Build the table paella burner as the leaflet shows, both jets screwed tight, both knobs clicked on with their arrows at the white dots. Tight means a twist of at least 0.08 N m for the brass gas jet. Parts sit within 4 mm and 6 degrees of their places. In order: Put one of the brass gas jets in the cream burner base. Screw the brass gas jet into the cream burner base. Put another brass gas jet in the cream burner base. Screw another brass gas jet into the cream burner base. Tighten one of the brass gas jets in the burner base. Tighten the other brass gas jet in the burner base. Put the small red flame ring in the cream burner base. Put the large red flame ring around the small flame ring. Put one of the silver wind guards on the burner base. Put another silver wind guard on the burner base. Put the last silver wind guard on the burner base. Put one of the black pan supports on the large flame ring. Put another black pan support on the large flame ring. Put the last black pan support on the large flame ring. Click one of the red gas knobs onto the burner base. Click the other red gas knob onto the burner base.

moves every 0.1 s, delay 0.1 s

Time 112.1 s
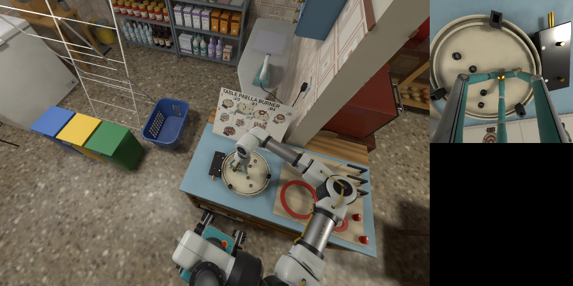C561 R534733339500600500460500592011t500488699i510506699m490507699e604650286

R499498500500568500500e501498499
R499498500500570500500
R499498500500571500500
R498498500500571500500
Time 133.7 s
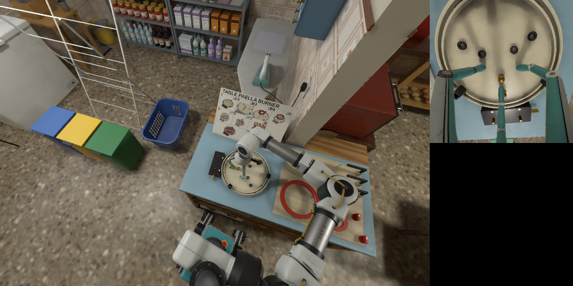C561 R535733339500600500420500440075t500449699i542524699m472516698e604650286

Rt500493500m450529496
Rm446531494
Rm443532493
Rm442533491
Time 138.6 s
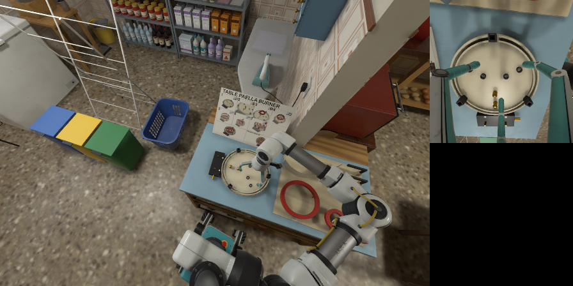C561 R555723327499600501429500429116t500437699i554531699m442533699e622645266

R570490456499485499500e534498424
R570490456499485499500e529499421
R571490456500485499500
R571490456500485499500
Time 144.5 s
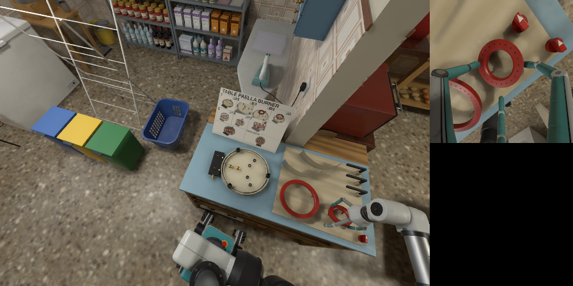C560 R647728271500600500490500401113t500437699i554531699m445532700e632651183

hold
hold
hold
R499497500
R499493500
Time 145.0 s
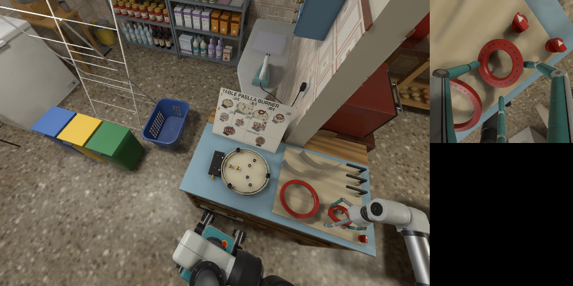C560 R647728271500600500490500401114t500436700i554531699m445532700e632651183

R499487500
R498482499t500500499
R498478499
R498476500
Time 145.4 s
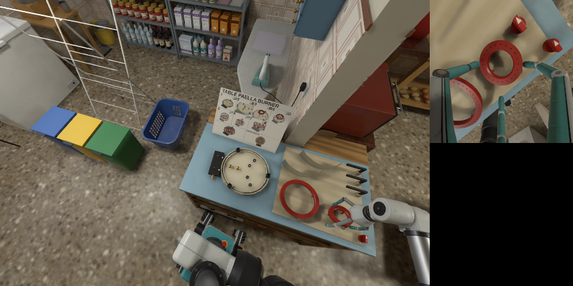C560 R647725271500600500489500401114t500436699i555532699m445532700e632650183

R499480500
R499485500
R498491499
hold
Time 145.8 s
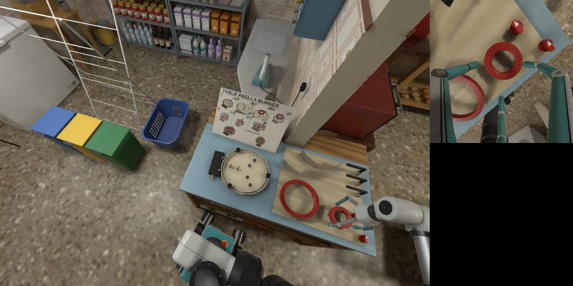C560 R647719271500600500489500401114t500436699i555532699m445532700e632650183

R498497500
hold
hold
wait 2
R502499500500494500500
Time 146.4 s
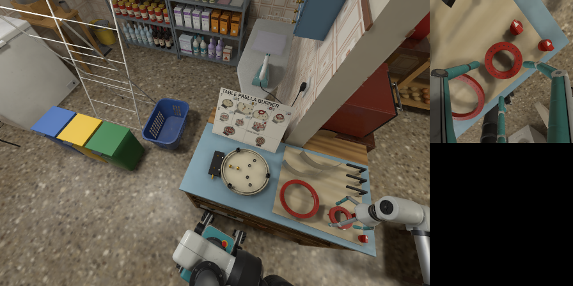C560 R647718271500600500490500401114t500436699i555532699m445532700e632650183

R506499501500487500500
R512499503500475500500
R517499505501466499500
R517499505501466499500
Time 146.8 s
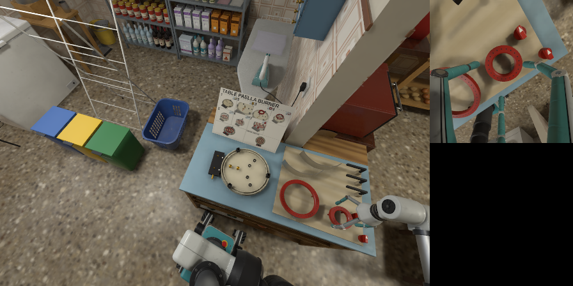C560 R650718272500600500506500400114t500436699i555532699m445532700e632650184

R514499503501472499500
R508498502500483500500
R503498501500491500500
hold
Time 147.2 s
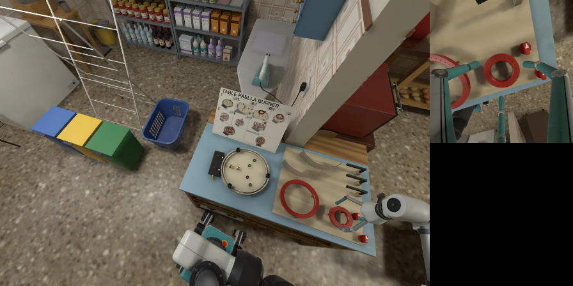C560 R654718273500600500535500406114t500436699i555532699m445532700e632650186

hold
hold
hold
R499499499
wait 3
R498501500
R498504499
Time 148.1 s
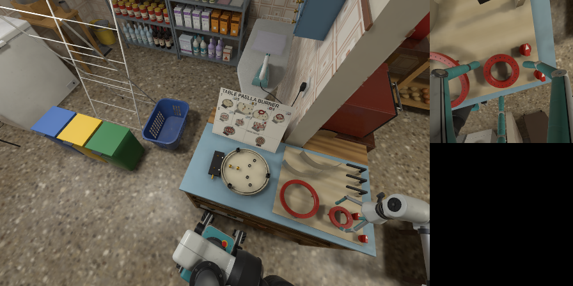C560 R654719273500600500536500407114t500436699i555532699m445532700e632650186

R498510499
R498516499
R499520499
R499520499
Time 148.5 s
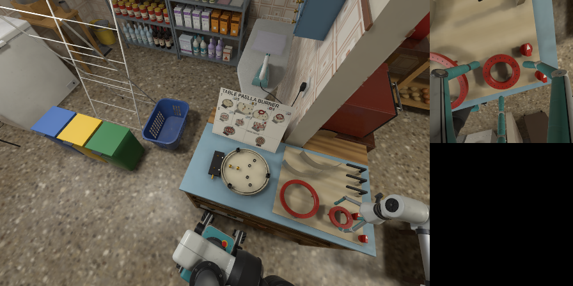C560 R654721273500600500536500407114t500436699i555532699m445532700e632650186

R499516500500500499500
R498512500
hold
hold
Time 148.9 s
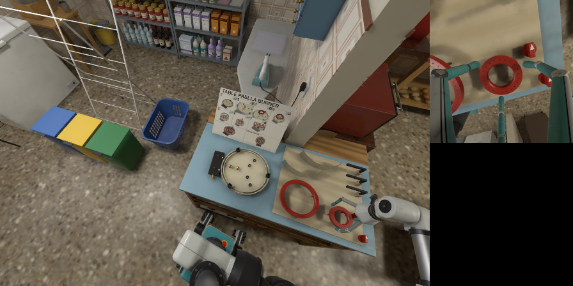C560 R654728273500600500536500407114t500436699i555532699m445532700e632651186

hold
hold
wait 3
Rt500506500i495497500m504498500
hold
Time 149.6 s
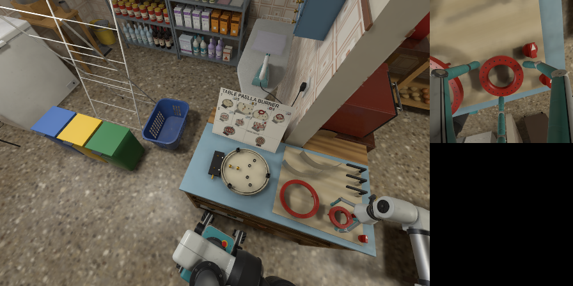C560 R654728273501600500536500407114t500436699i555531699m445532700e632651186

Rt500506501i495497501m504498500
Rt500506500i495497500m504498500
Rt500506500i495497500m504498500
Rt500499500i500500499m504497500
Rt500503500i496497500m504497500
Rt500511499i486492499m513492499
Rt500520498i477487498m522488498
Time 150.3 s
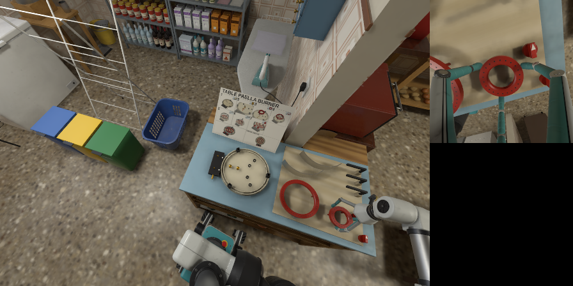C560 R654728273500600500536500407099t500444699i548528699m451528699e632651186

Rt500521498i475485497m525486497
Ri475485497
Rt500518499
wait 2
R499493499
R498486500
R493472503500503500500
R485461508500507500500
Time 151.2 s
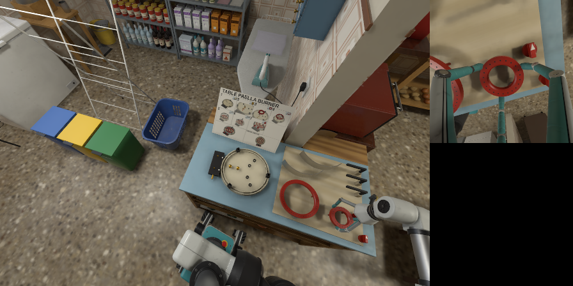C560 R654727273500600500536500407097t500446699i548528699m452528699e632651186

R470457517500514500500
R455461525500522500500
R440471533500529500500e507493529
R430482538500535500500e508494537
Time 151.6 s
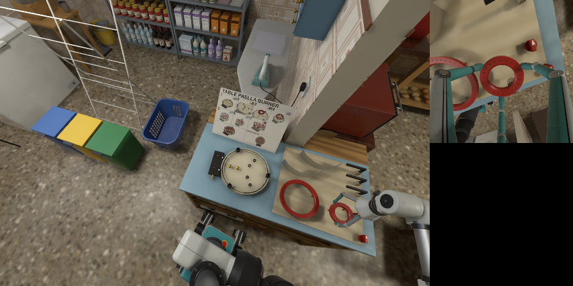C560 R647716277500600500524500403097t500447699i548528699m452528699e633650189

R424490541500537500500e507495546
R422495543500539501500e506495553
R420497543500539501500
R420498543500540501500
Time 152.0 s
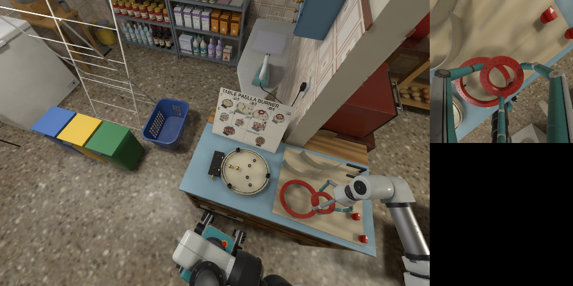C560 R625712290501600500485500401097t500447699i548528699m452528699e636648203

R420498543500540501500
R421497543500540501500
R420498543500540500500e489498573
R420498543500540500500e483495575
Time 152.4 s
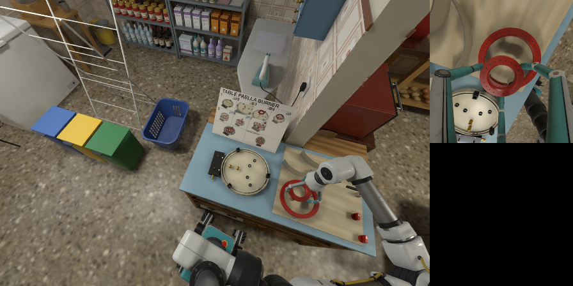C561 R600712304500600500445500417097t500447699i548528699m452528699e636647224

R420498543500540500500e477495576
R421497543500540500500e471496576
R421498543501539501500m525487497e466496573
R421500543501539501500
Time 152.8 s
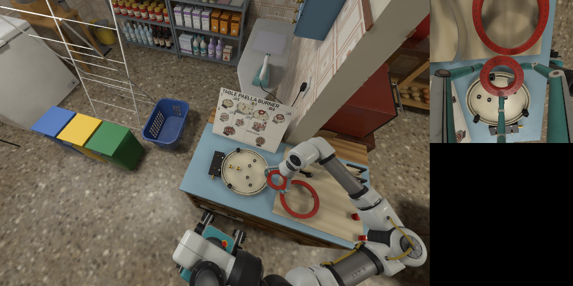C561 R576712319501600499415500448097t500447699i548528699m452528699e630645250

R426507540501537500500
R434515535500533500500
R449519527500526500500
R464517519501518501500
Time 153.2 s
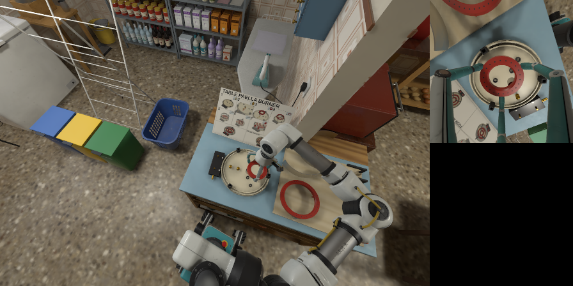C561 R553714332501600499401500486097t500447699i548528699m452529699e617644272

R479511510
R490505504501505500500
hold
hold
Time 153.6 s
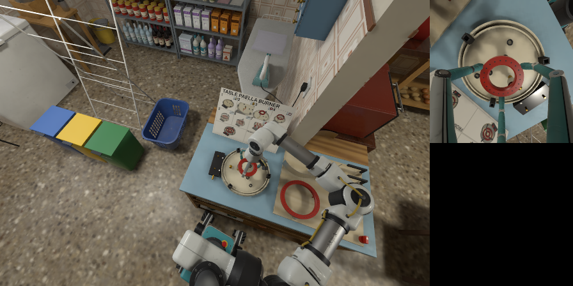C561 R545718336500600499400500502097t500447699i548528699m452529699e612647279

hold
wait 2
R498500500
R498501500500501501500
R498505500
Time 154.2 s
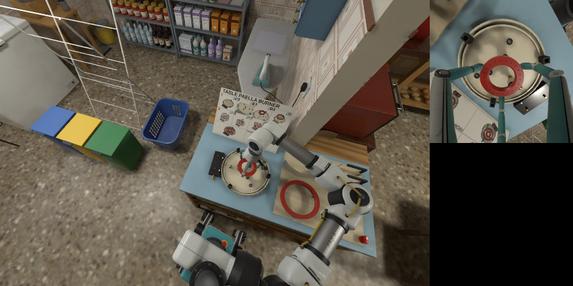C561 R544719337500600499400500503097t500447699i548528699m452529699e611647279

R498508500
R499512500
R499515499
R499516499i474486497
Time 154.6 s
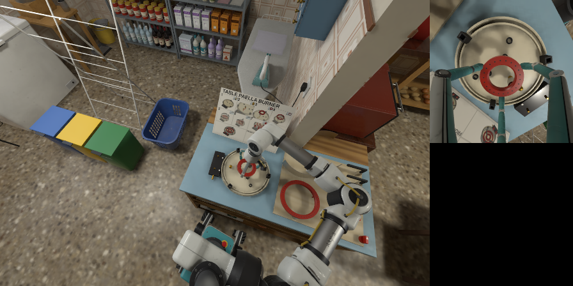C561 R544722337499600499400499504097t500447699i548528699m452529699e612648279

R499514499
R498510500
R498506500
hold
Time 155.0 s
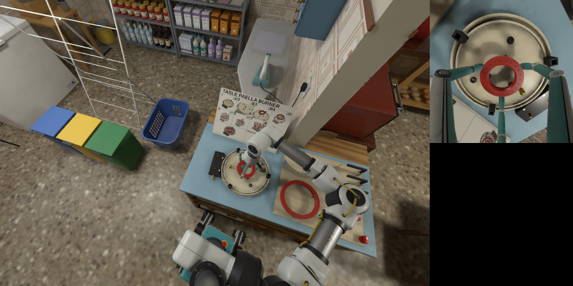C561 R544727337499600499400499504097t500447699i548528699m452529699e611651279

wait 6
R499500499t500509499i487493499m513493499
Rt500499500i500500501m500500501
Ri501500500m499500500
Rt500498500i501501500m499501500
Rt500498500i501501500m499501500
Rt500497500i502501500m498501500
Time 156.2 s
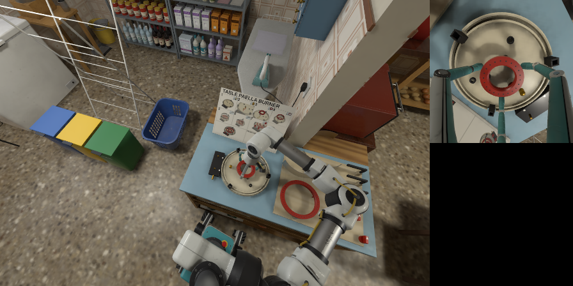C561 R544727337499600499400499504102t500445699i549530699m449530699e612652279

Rt500491500i507503500m493504500
Rt500487501i511506500m489506500
Rt500484501i514508500m486507500
Rt500483500i515508500m485508500
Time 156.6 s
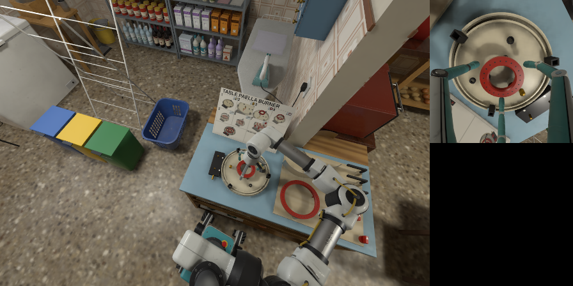C561 R544728337499600499400499504123t500433699i558534700m441535700e612652279

Rt500483500i515508500m485508500
Rt500483500i515508500m485508500
Rt500485500i513507500m488507500
hold
